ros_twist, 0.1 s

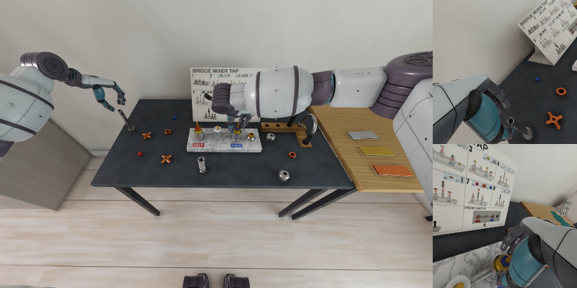R 724 -94 892, -1 -2 -100, 64 -76 1, 44, tips 21 26 153, 33 90 154, 9 90 154. L 785 503 975, 0 0 -100, -93 36 0, 34, tips 21 -31 153, 34 -85 155, 9 -85 154. Base. Head 1 52. Camera 204 2 1408, 62 1 -78, 2 -100 0

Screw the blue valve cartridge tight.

right_twist: {linear: {x: -0.001, y: 0.007, z: -0.010}, angular: {x: -0.04, y: 0.00, z: 1.95}}
right_gripper: {position: 0.045}
right_thumb: {thumb_x: 0.000, thumb_y: 0.000, thumb_z: 0.000}
right_index: {index_x: 0.000, index_y: 0.000, index_z: 0.000}
right_middle: {middle_x: 0.000, middle_y: 0.000, middle_z: 0.000}
left_twist: {linear: {x: 0.000, y: 0.000, z: 0.000}, angular: {x: 0.00, y: 0.00, z: 0.00}}
left_gripper: {position: 0.034}
left_thumb: {thumb_x: 0.000, thumb_y: 0.000, thumb_z: 0.000}
left_index: {index_x: 0.000, index_y: 0.000, index_z: 0.000}
left_middle: {middle_x: 0.000, middle_y: 0.000, middle_z: 0.000}
cmd_vel: {linear: {x: 0.000, y: 0.000}, angular: {z: 0.00}}
head: {pan: 0.00, tilt: 0.00}
